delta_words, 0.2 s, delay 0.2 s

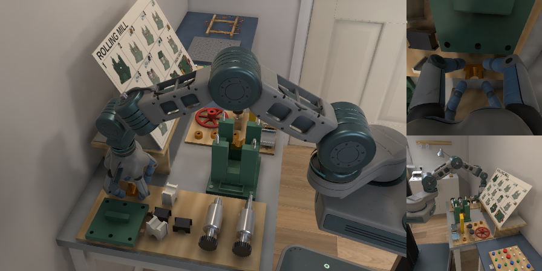R -181 813 780, 3 98 18, -60 -13 79, 55, tips 0 -37 158, 37 0 157, 0 37 157, -37 0 157. Base. Camera 849, 0 63 77, 100 0 0

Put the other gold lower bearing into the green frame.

R right 2 down 13 away 4 tipnear 1 ccw 3 open 1i501500500m500500500r500500500 B500500500
